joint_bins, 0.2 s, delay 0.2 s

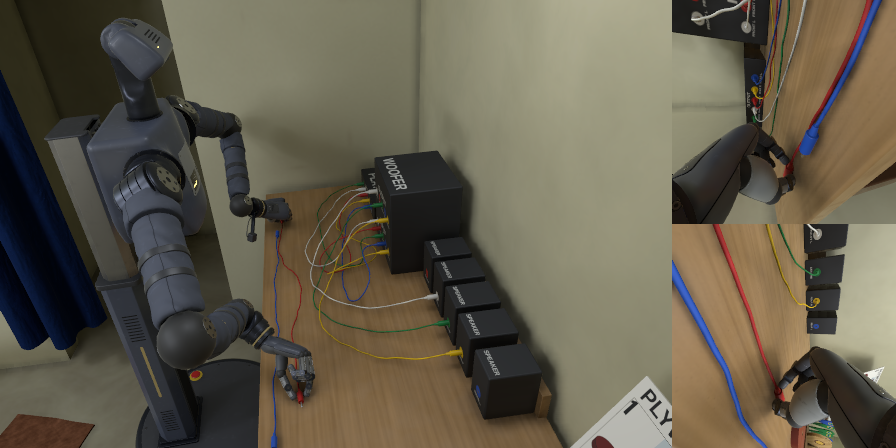R joints 31 67 -100 124 -20 -95 75, 307 -395 12, 4 -71 -70, 100 3 3, 6, tips 13 31 125, 15 62 125, 6 44 74, -10 40 67, -21 39 60. L joints 41 61 -112 124 -18 -99 78, 316 364 12, 7 70 -71, -100 6 -4, 6, tips 13 -32 124, 15 -62 125, 7 -44 74, -10 -40 66, -22 -39 60. Torso joints 724. Base. Camera 335 -1157 915, 10 84 -53, 98 -16 -7

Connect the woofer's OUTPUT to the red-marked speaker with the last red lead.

128 128 128 128 128 128 128 0 128 131 128 128 126 128 128 128 128 128 128 128 128 128 128 128 128 128 128 128 128 128 0 128 126 128 128 129 128 128 128 128 128 128 128 128 128 128 128 128 128 128
